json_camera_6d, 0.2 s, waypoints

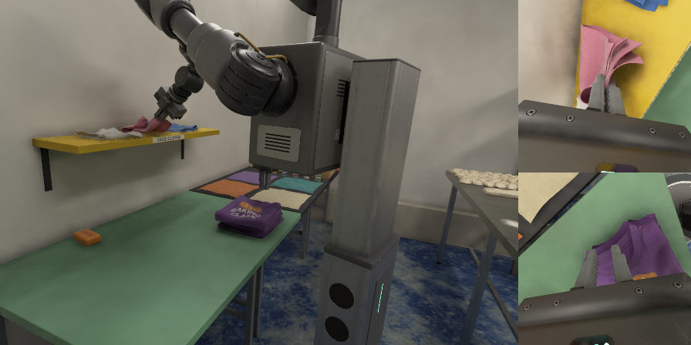R 22 57 1277, -6 97 23, 68 21 -70, 22. L -375 -184 1088, -68 60 41, 62 78 -11, 4. Base. Camera 467, 6 -97 -23
{"right": {"position": [0.022, 0.057, 1.277], "rotation": [0.726, -0.119, 0.677, 0.685, 0.209, -0.698], "gripper": 0.022}, "left": {"position": [-0.375, -0.184, 1.088], "rotation": [0.387, -0.180, 0.904, 0.618, 0.778, -0.110], "gripper": 0.004}, "base": [0.000, 0.000, 0.000]}

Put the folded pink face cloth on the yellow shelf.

{"right": {"position": [0.022, 0.058, 1.277], "rotation": [0.726, -0.119, 0.677, 0.685, 0.209, -0.698], "gripper": 0.022}, "left": {"position": [-0.369, -0.174, 1.088], "rotation": [0.387, -0.179, 0.905, 0.591, 0.801, -0.094], "gripper": 0.000}, "base": [0.000, 0.000, 0.000]}
